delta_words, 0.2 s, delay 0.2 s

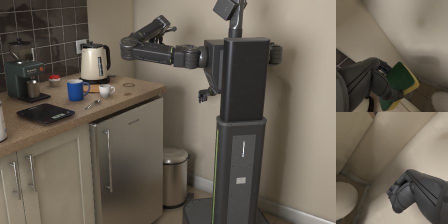R 216 768 2340, -21 94 26, -60 -34 73, 0, tips 18 37 68, 14 40 105, 5 36 63, -8 34 56, -19 32 50. L -55 400 2237, 1 98 21, 42 19 -89, 47, tips 13 -7 105, 17 -68 106, 3 -67 105, -11 -63 102, -23 -64 91. Camera 1512, 0 34 94, 100 -1 0

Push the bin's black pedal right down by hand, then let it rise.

R right 0t500500500i499500500m500500500r500500501l500500500 L right 88 up 30 away 17 tipaway 1 ccw 9 tipleft 4 close 15t499494500i500503500m500501500r500501500l500501500
